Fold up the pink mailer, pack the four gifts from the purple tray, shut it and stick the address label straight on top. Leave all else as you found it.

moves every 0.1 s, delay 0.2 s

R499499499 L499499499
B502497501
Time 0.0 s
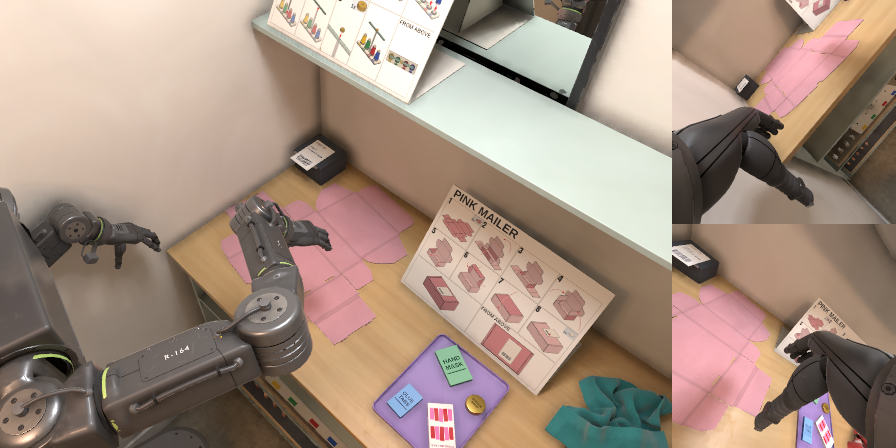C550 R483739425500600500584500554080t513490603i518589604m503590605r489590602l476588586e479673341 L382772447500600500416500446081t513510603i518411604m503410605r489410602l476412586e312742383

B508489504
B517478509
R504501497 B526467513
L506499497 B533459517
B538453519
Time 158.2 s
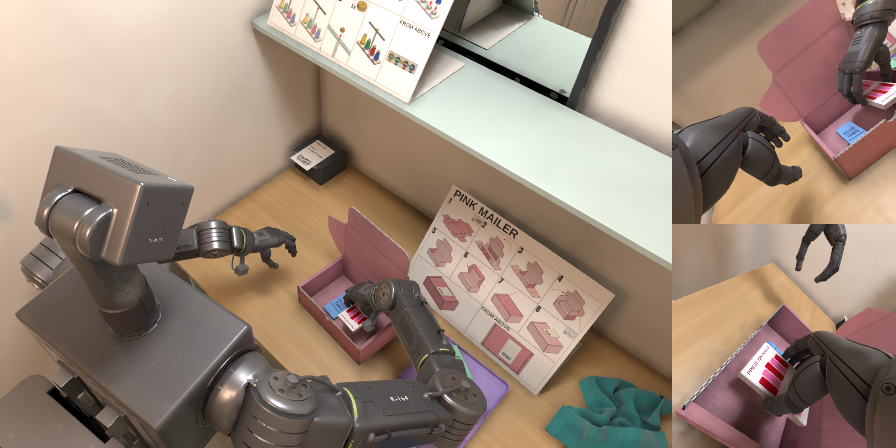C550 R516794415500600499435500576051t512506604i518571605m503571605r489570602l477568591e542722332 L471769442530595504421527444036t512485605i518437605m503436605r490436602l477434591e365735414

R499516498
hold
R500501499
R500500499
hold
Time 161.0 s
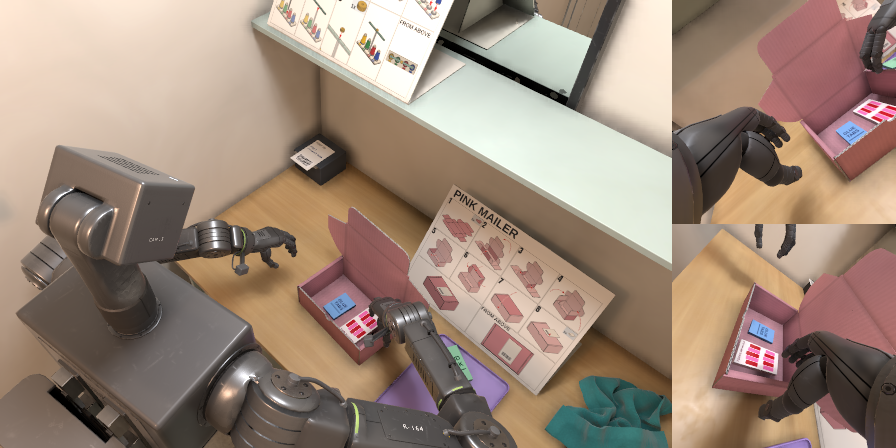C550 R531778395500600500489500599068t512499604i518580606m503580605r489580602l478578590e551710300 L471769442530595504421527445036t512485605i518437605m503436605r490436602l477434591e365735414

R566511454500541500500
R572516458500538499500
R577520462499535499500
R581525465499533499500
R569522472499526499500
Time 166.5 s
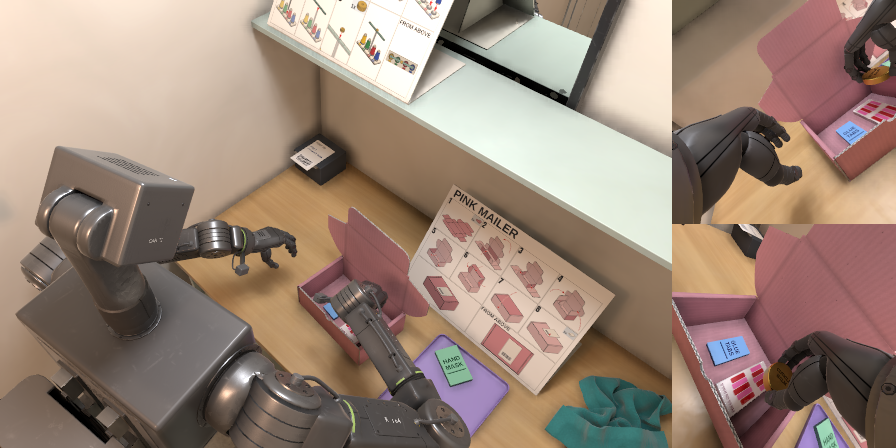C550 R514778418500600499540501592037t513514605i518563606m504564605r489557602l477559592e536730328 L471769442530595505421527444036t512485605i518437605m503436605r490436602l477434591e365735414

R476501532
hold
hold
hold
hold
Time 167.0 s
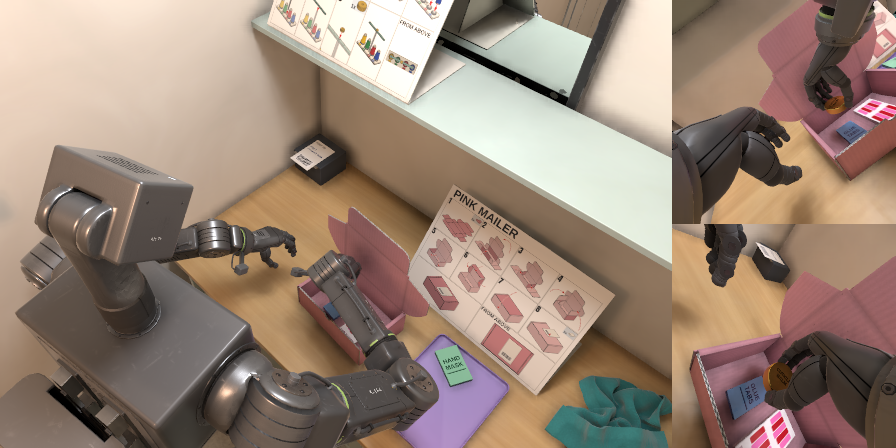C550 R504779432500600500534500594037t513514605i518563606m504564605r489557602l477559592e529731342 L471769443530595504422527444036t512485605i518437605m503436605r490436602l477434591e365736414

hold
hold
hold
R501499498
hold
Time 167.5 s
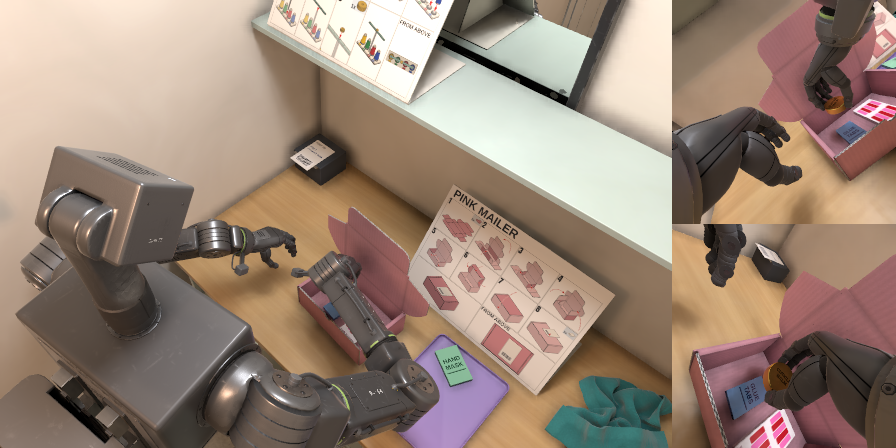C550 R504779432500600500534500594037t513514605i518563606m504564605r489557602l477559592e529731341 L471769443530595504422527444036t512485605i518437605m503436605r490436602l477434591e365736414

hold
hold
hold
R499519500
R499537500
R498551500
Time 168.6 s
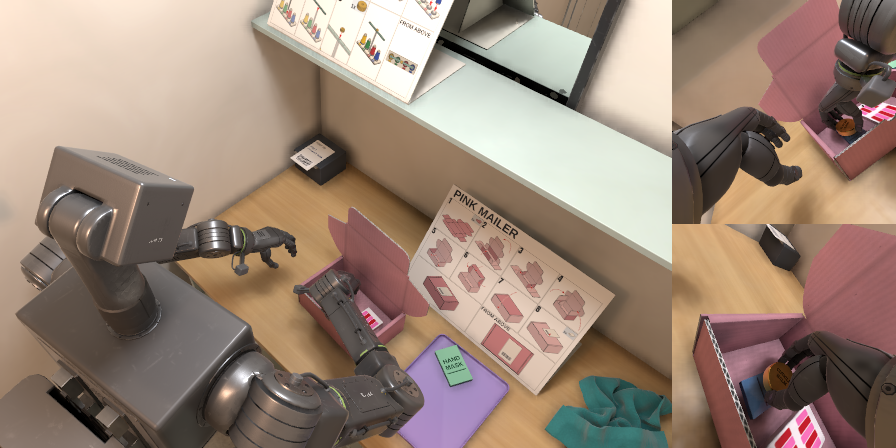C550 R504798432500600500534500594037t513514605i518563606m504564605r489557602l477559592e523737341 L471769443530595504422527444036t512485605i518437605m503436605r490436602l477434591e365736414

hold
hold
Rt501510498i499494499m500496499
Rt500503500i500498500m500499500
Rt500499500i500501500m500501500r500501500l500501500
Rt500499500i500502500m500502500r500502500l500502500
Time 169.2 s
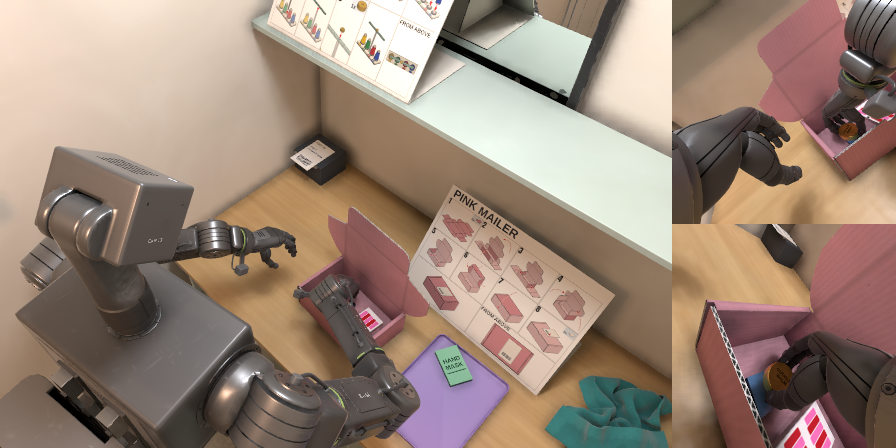C550 R504800432500600500534500594037t513514605i518563606m504564605r489557602l477559592e522737341 L471769443530595504422527444036t512485605i518437605m503436605r490436602l477434591e365736414

Rt500499500i500502500m500502500r500503500l500503500
Rt500498500i500503500m500503500r500503500l500503500
Rt500495500i500506500m500506500r500507500l500507500
Rt500493500i500508500m500510500r500512500l500514500
Rm500510500r500512500
Rm500508500r500509500
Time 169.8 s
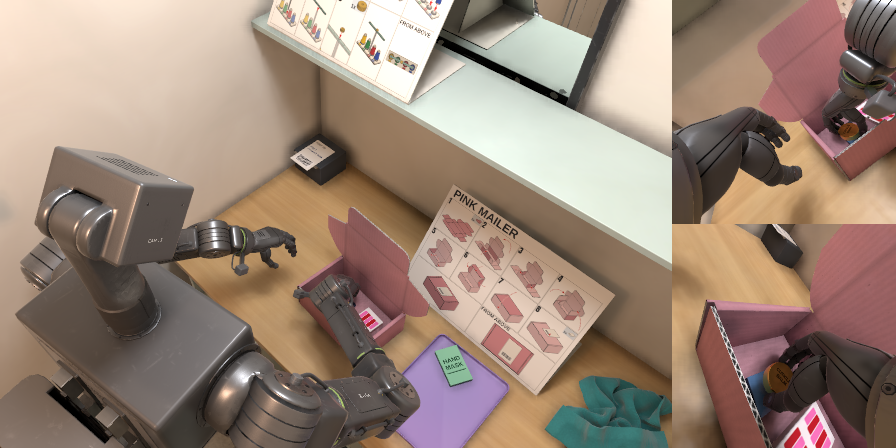C550 R504800432500600500534500594049t513508605i518570606m504571605r489565603l477568592e522737341 L471769443530595504422527444036t512485605i518437605m503436605r490436602l477434591e365736414

R500495499
R501472499m500501500e512490502
R501449499m500497500e519484501
R501442496500501500500m500496500e521483500
R504452488500502500500
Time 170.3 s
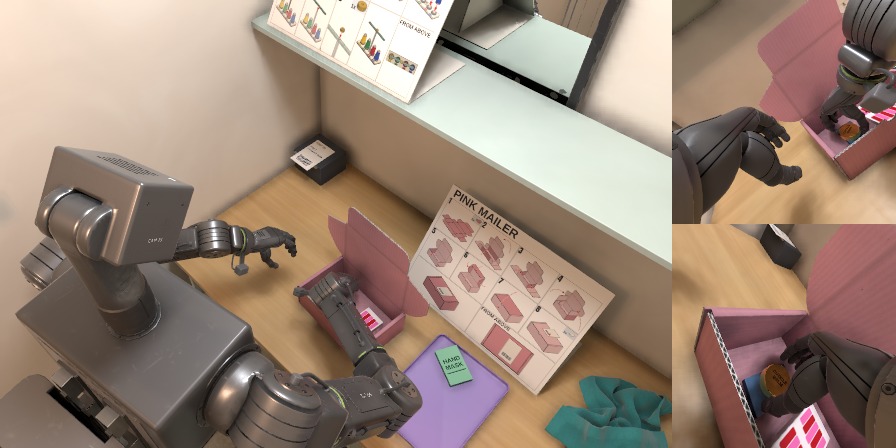C550 R504793432500600500534500594058t513505605i518574606m503577605r489574603l477576591e525735341 L471769443530595504422527444036t512485605i518437605m503436605r490436602l477434591e365735414

R514469463499508500500m500498500
R527480435500515500500
R541489405500523500500e532494419
R549493388500528500500e531485404
R549495390499531500500e526477408
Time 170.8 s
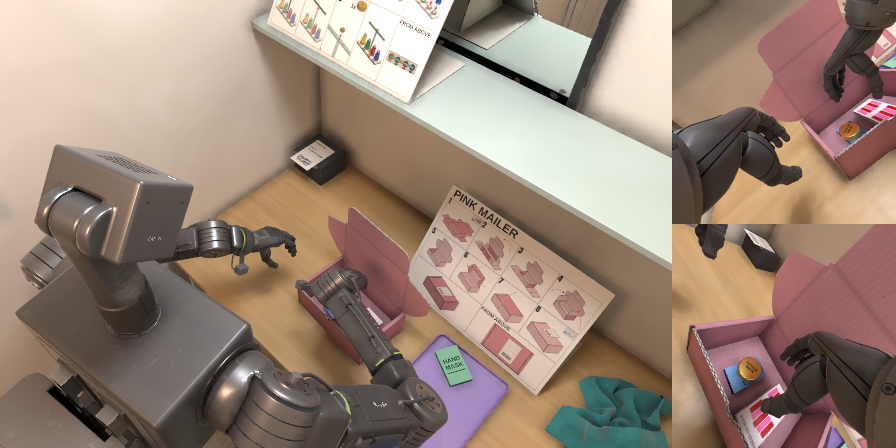C550 R511779415500600501547499588056t513505605i518574606m504574605r489574603l477576591e535732326 L471769443530595504421527444036t512485605i518437605m503436605r490436602l477434591e365735414

R547497405499531500500
R549501433499530500500
R555507459499528500500
R569513484499527500500
R581519502499526500500
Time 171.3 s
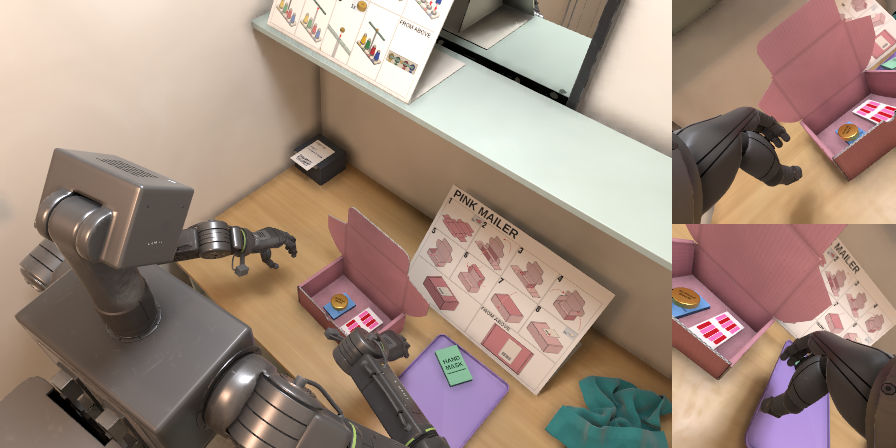C550 R531778380500600501579500561056t513505605i518574606m504574605r489574603l477576591e542723296 L471769442530595504421527444036t512485605i518437605m503436605r490436602l477434591e365735415

R593523520499526499500e503505528
R594525531500525499500e500511544
R570518527500519499500
R538509516
hold
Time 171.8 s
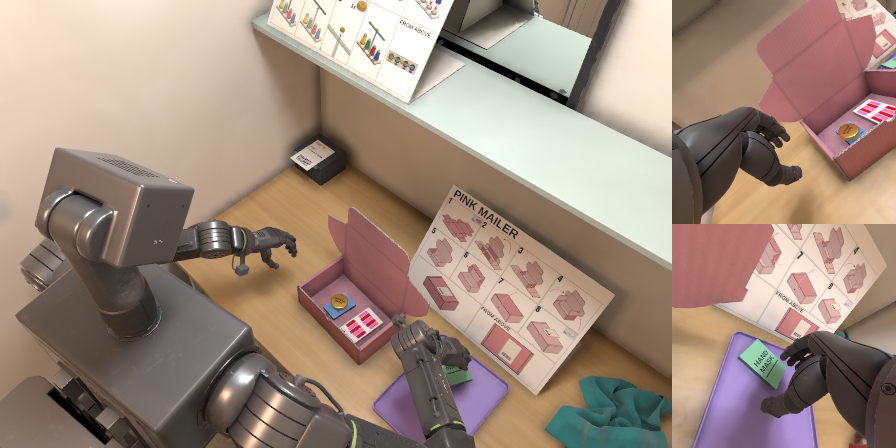C550 R566788386499600500596501530056t513505605i518574606m504574605r489574603l477576591e543724305 L471769442530595504421527444036t512485605i518437605m503436605r490436602l477434591e365736415

hold
hold
hold
hold
hold
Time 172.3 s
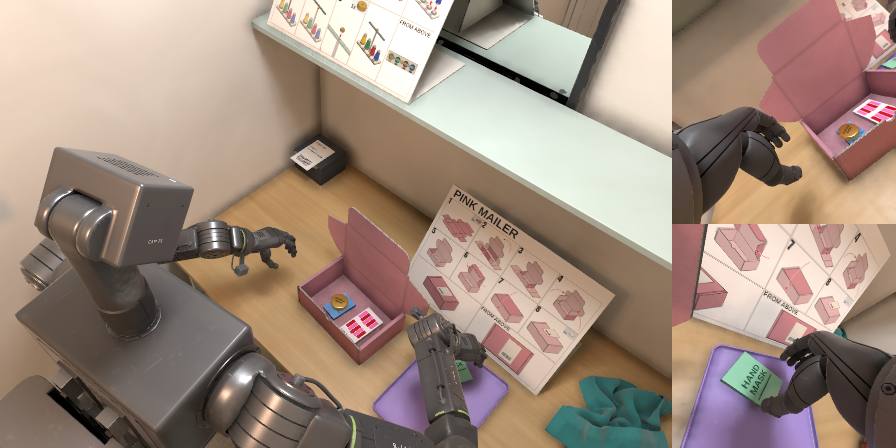C550 R570788387500600500596500526056t513505605i518574606m504574605r489574603l477576591e543725307 L471769442530595505421527444036t512485605i518437605m503436605r490436602l477434591e365735414

R499500501
hold
hold
hold
R499509500500499500500t500497500i499504500m500503500r500504500l499503499
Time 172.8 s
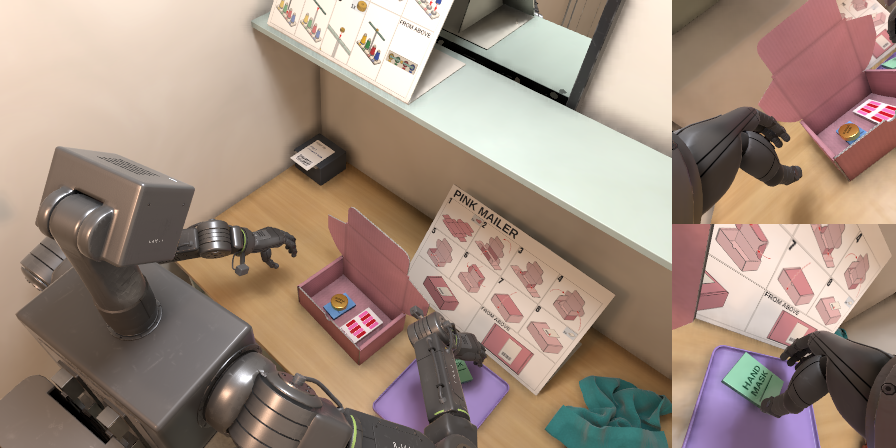C550 R570788388500600500596500526056t513505605i518574606m504574605r489574603l477576591e543725307 L471769442530595504421527444036t512485605i518437605m503436605r490436602l477434591e365735414

R498518501500498500500t500491500i499509500m500509500r500509500l499507497
R498525501500497500500
R498524501
R498521500
R498518499
R498516499l500502499
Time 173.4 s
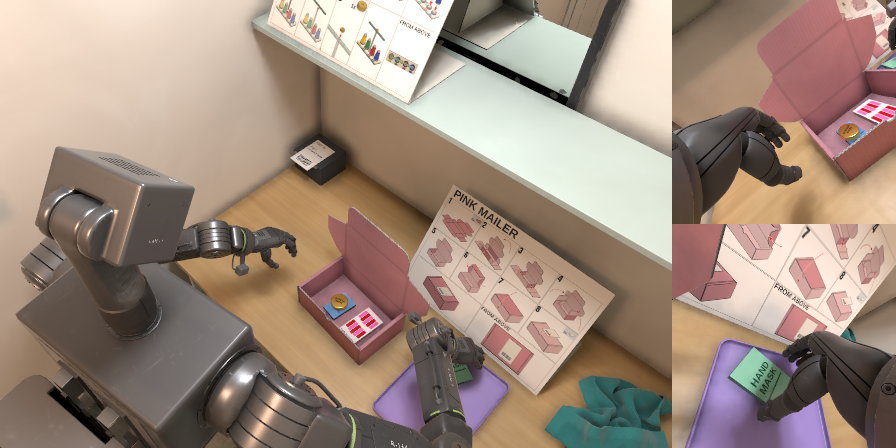C550 R569797388500600500596500529074t513496605i517583606m503583605r489583603l477581589e540728309 L471769442530595504421527444036t512485605i518437605m503436605r490436602l477434591e365735414

R500513499
R499508500
hold
R499501499
hold
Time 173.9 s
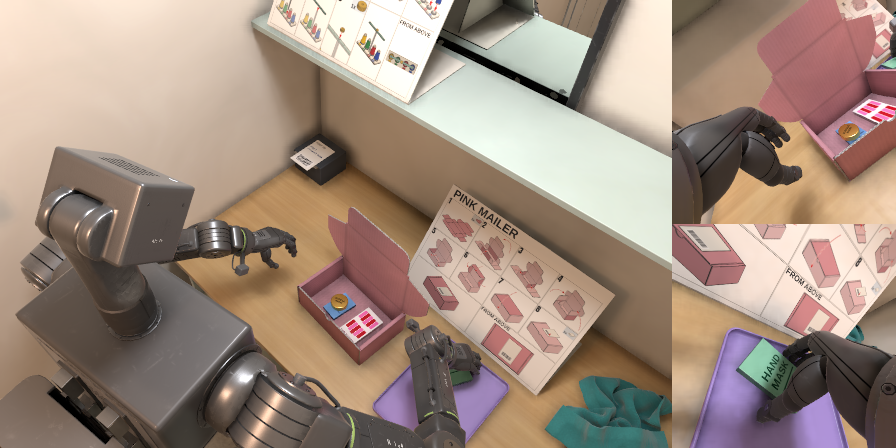C550 R569802388500600500596500529074t513496605i517583606m503583605r489583603l477582589e539730311 L471769442530595504421527444036t512485605i518437605m503436605r490436602l477434591e365735414

hold
Rt500504500i500496500m500495500r500497499l500495502
hold
Rt500504500r500496500l500495502
Rt500504500i500497500m500494501r500495500l500495501
Rt500504500i500496500r500494500l499495500
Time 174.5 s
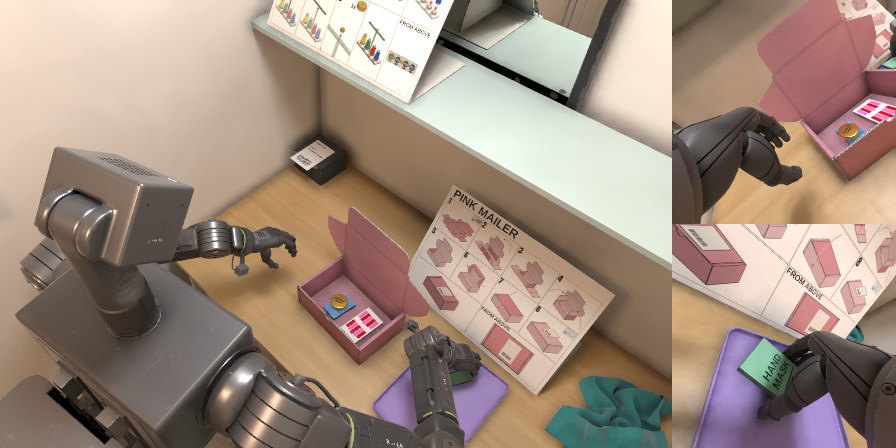C550 R569802388500600500596500529068t513499605i517579606m503582605r489580602l477576591e539730311 L471769442530595504421527444036t512485605i518437605m503436605r490436602l477434591e365735414

Rt500504500m500494501l499496500
Rt500504500i500497500m500495500r500495500l499500499
Rt500504500i500496500m500495500r500495500l499502498
Rt500504500m500495500r500495500
Rt500504500i501497500m500495500r500495500
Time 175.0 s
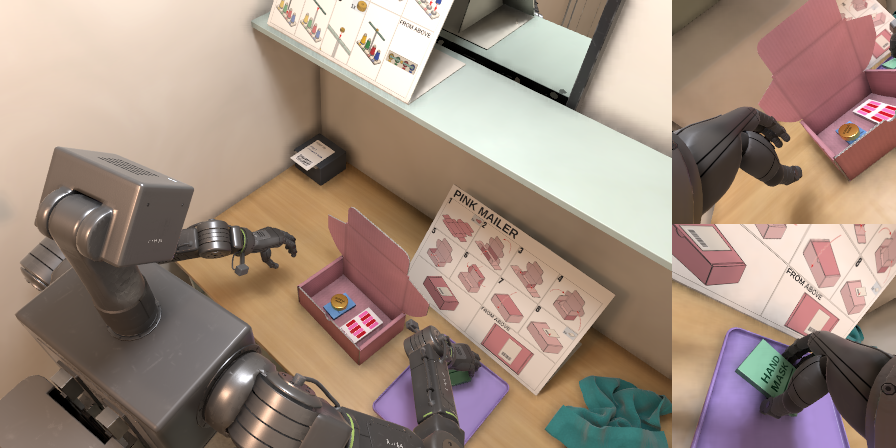C550 R569802388500600500596500529059t513504605i517575606m503578605r489573602l478568593e539730311 L471769442530595504421527444036t512485605i518437605m503436605r490436602l477434591e365735414

Rt499499500i501496500m500495500r500499500l500498499
Rm500495500l500495500
Ri500496500m500495500r500501500l500494500
Ri500495500m500495500l500494500
Rm500495500l500494500
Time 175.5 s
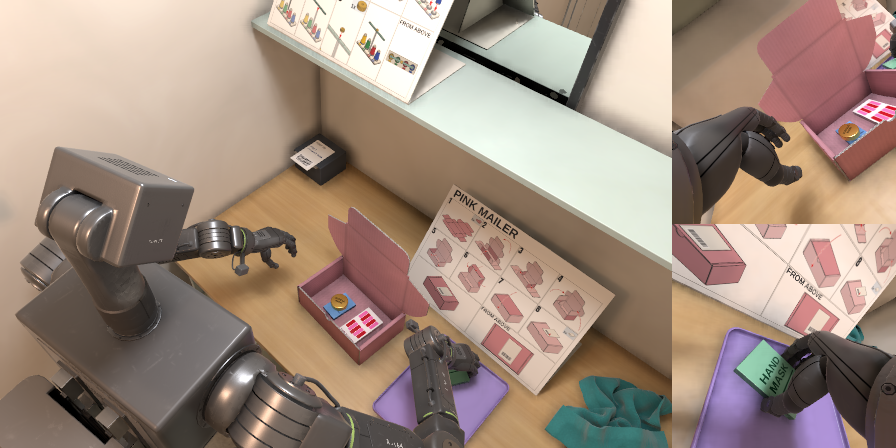C550 R569802388500600500596500529055t513504605i518572605m503572605r489570602l477567592e539730311 L471769442530595504421527444036t512485605i518437605m503436605r490436602l477434591e365735414

Rm500500501l500494500
Rt500499500i500495500m500501500l500495500
Ri499500500m500500501l500498500
Rt500505500i500499500m500498500r500499500l500507500
Rt501511500i500497500m500497500
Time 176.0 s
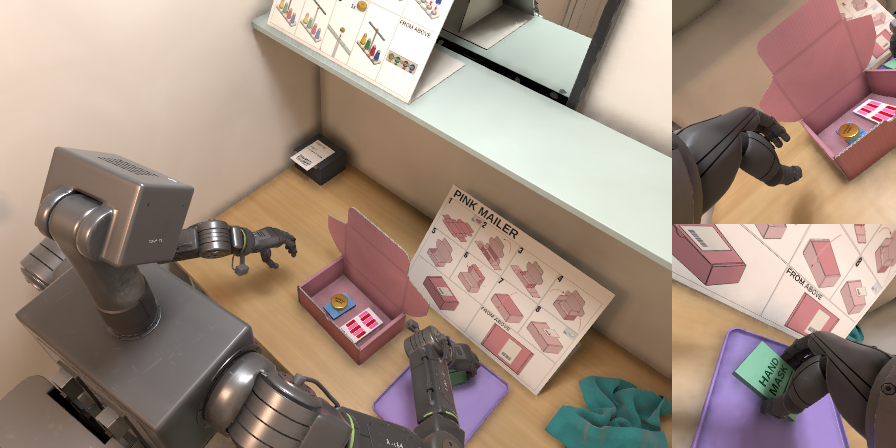C550 R569802388500600500596500529054t512502605i518570606m503570605r489571602l477558592e539730311 L471769442530595504421527444036t512485605i518437605m503436605r490436602l477434591e365735414

Rt501514500i500494500m500496500r500498500
hold
R499494499i500492499m500494499l500499500
R500483499r500498500l500499500
R500467499
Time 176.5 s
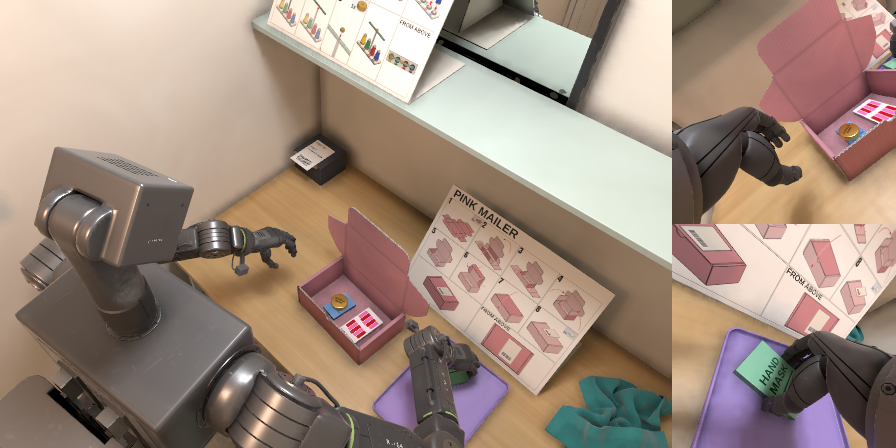C550 R569802388500600500596500529051t513506605i518570606m503570605r489570602l477566592e539730311 L471769442530595504421527444036t512485605i518437605m503436605r490436602l477434591e365735414

R500451499t500512499e515480490
R492448498500495500500e516478486
R478456497500486500500e514479482
R460469495500473500500e511481476
R443478494500459500500
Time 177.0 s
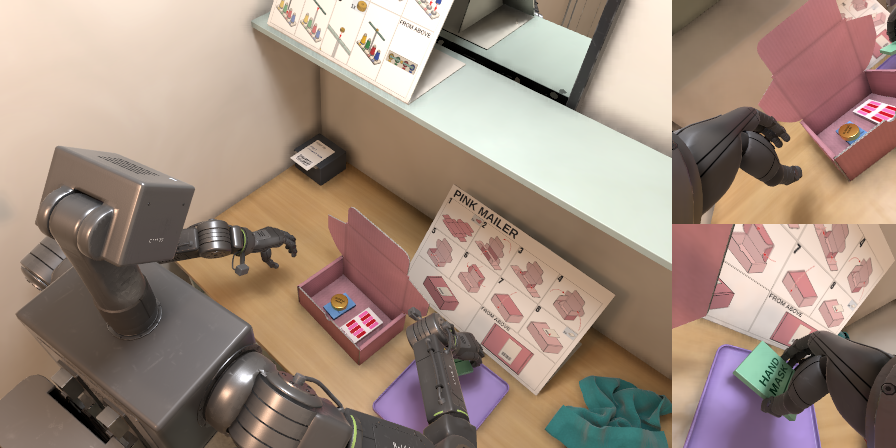C550 R567785388500600500594500534051t513505604i518569605m503568605r489569602l477565592e544723305 L471769442530595504421527444036t512485605i518437605m503436605r490436602l477434591e365735414

R432483496500449501500
R427487500500442501500
R434491508500441501500
R447495518500443501500
R459498527500446501500
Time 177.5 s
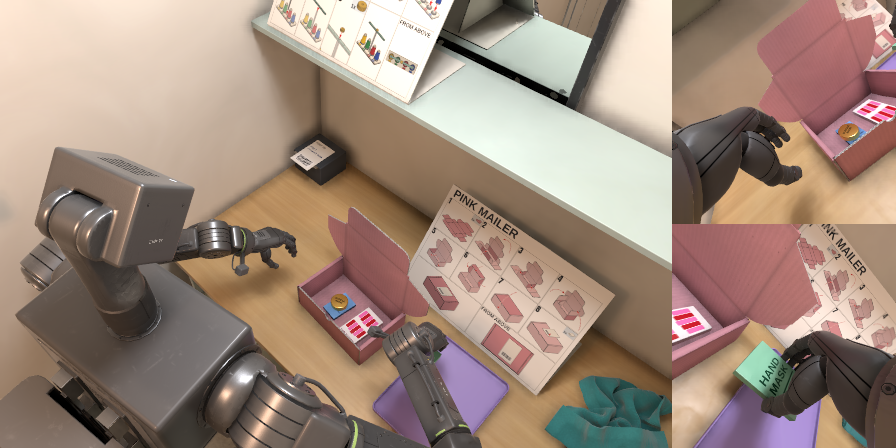C550 R542778388501600500551500586051t513505604i518569605m503568605r489569602l477565592e547716296 L471769442530595505421527444036t512485605i518437605m503436605r490436602l477434591e365735414

R466499535500449501500e510492536
R469500539501451501500e509491547
R469500543501452501500e505493556
R468500546501452501500e499497562
R467501549501451500500
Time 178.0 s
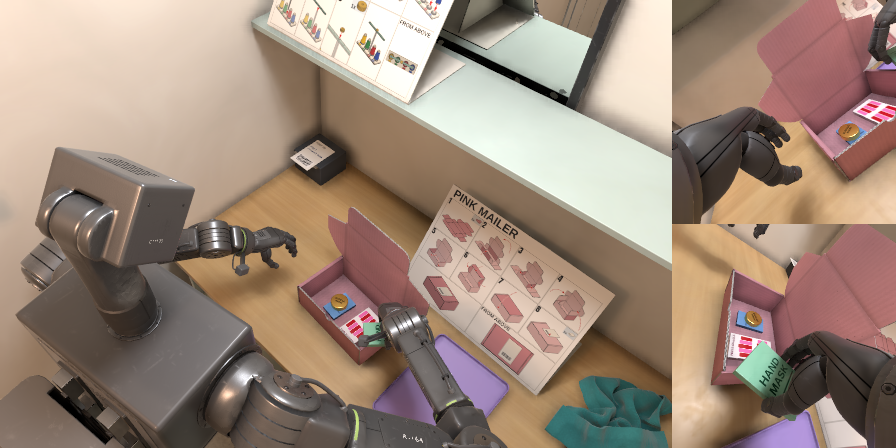C550 R527778402500600499480501598051t513505604i518569605m503568605r489569602l477565592e550713310 L471769442530595505421527444036t512485605i518437605m503436605r490436602l477434591e365735414

R471500542501460500500
R481499527501474500500
hold
hold
R500499498501500500500
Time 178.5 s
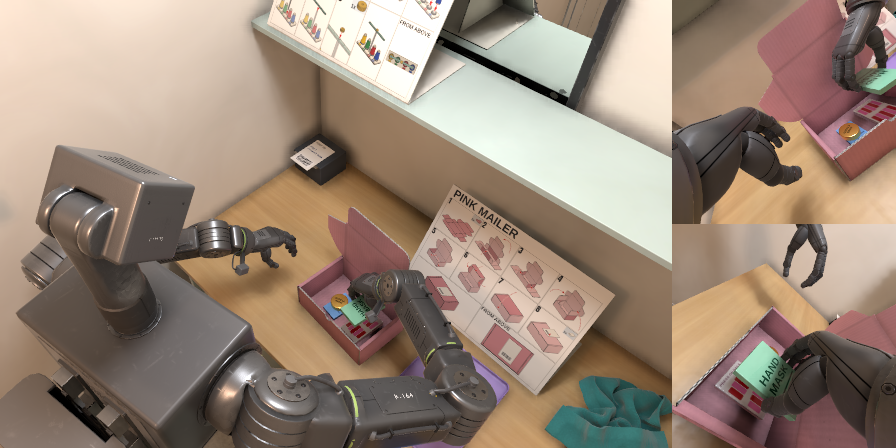C550 R517779417500600499436501577051t513505604i518569605m503568605r489569602l477565592e547714331 L471769443530595504422527444036t512485605i518437605m503436605r490436602l477434591e365735414

hold
hold
R499518501
R499536501
R498549500
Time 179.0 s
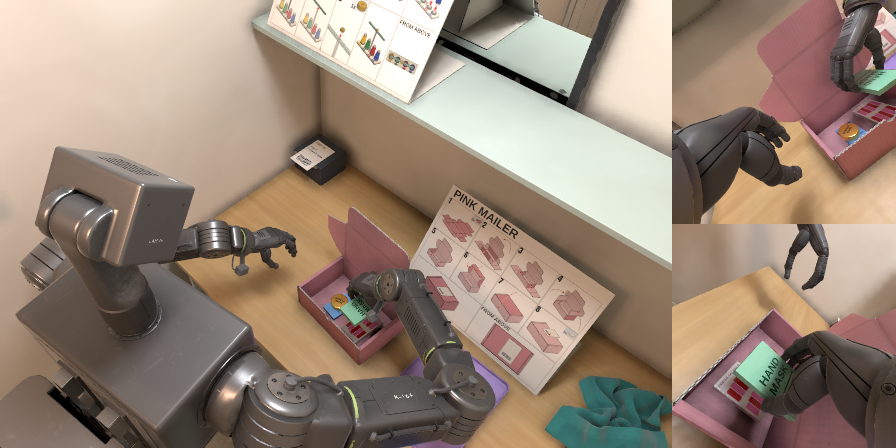C550 R518780417500600500436500576051t513505604i518569605m503568605r489569602l477565592e547714331 L471769442530595504421527444036t512485605i518437605m503436605r490436602l477434591e365735414

R499548499
R499538499
R500526499
R499514499
hold
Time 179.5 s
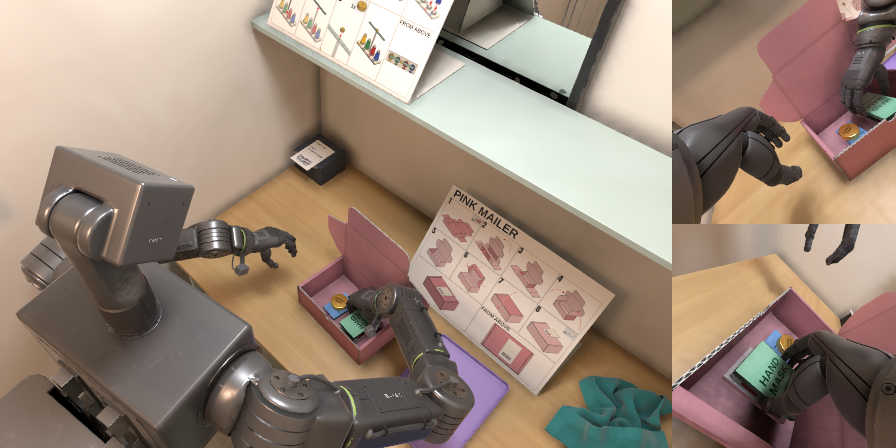C550 R517798417500600500436500577051t513505604i518569605m503568605r489569602l477565592e540723334 L471769442530595504421527444036t512485605i518437605m503436605r490436602l477434591e365735414

hold
R500499499t499513500i500494500r500498500
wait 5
R499499498
hold
hold
hold
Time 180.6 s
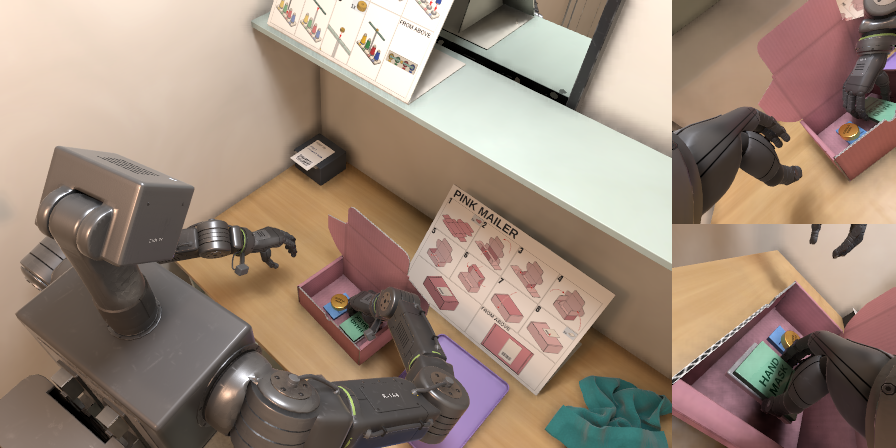C550 R517799417500600500436500577051t512505605i518569605m503568605r489568602l477565592e540724334 L471769442530595504421527444036t512485605i518437605m503436605r490436602l477434591e365735414

Rt500510500i500495500m500497500
Rt500503500i500498500m500499500r500499500
Rt500499500i500501500m500501500r500501500l500501500
Rt500499500i500501500m500501500r500502500l500502500
Rt500499500i500502500m500502500r500503500l500503500
Rt500498500i500503500m500503500r500503500l500503500
Rt500494500i500507500m500507500r500507500l500507500
Rt500494500i500508500m500509500r500509500l500512499
Rt501497500l500511498
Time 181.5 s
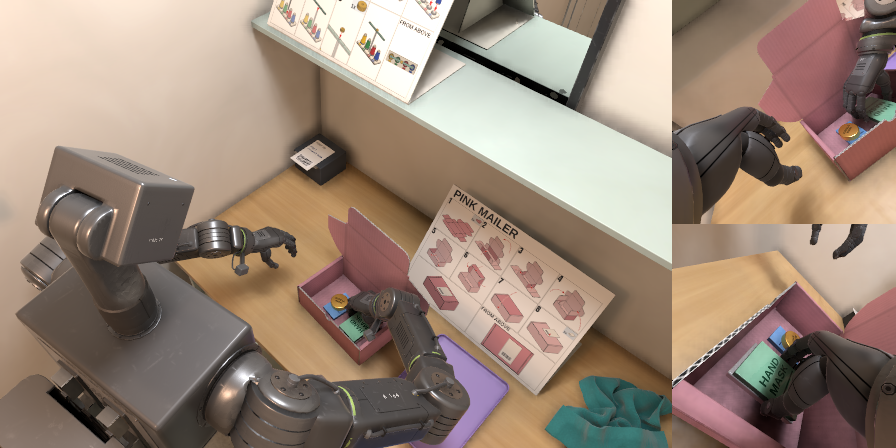C550 R517799417500600500436500577059t512501605i518573606m503573605r489572602l477569592e540724334 L471769442530595504421527444036t512485605i518437605m503436605r490436602l477434591e365735414

Rt501501500
R500495499
R500472499e512485498
R500449499l500501500e520474494
R500440499e522471492
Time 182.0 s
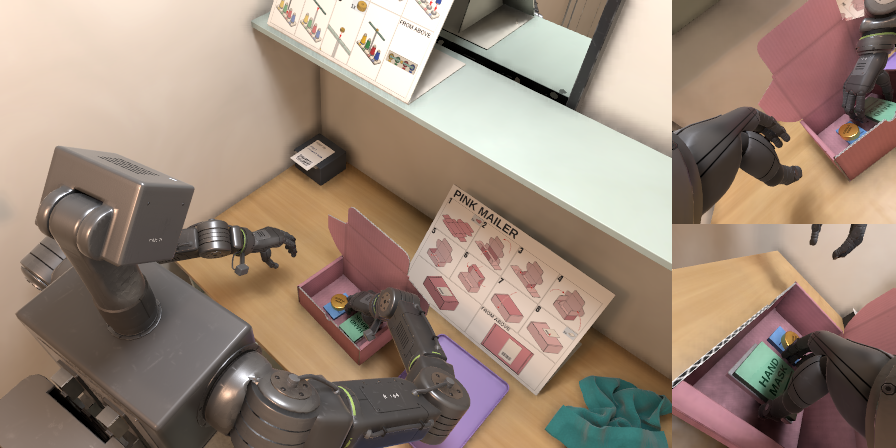C550 R517797417500600500436500577067t513499605i518579606m503580605r489580602l477580590e541723334 L471769443530595504421527444036t512485605i518437605m503436605r490436602l477434591e365735414

R500448497499502501500e517476492
R502461494499506503500e513483489
R504470490499511505500
R507477484499518508500
R509480478498525510500
